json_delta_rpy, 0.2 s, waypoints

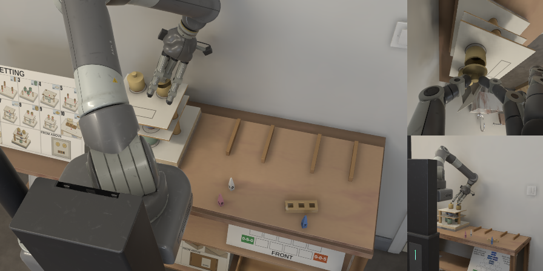R 605 136 285, -14 50 -86, -97 -26 0, 12, tips 0 -20 176, 30 110 169, 0 16 177, -30 100 173. Camera -404 -336 1302, 60 21 -77, 25 -97 -7

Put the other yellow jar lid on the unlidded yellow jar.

{"arm": {"position": {"x": -0.8, "y": 0.5, "z": -14.2}, "rotation": {"roll": -0.2, "pitch": 0.0, "yaw": 0.0}, "grip": 0.00, "thumb": {"thumb_x": 0.0, "thumb_y": 3.6, "thumb_z": -1.1}, "index": {"index_x": 0.0, "index_y": 1.0, "index_z": -1.0}, "middle": {"middle_x": 0.0, "middle_y": -4.6, "middle_z": -1.5}, "ring": {"ring_x": 0.0, "ring_y": 2.0, "ring_z": -1.0}}}
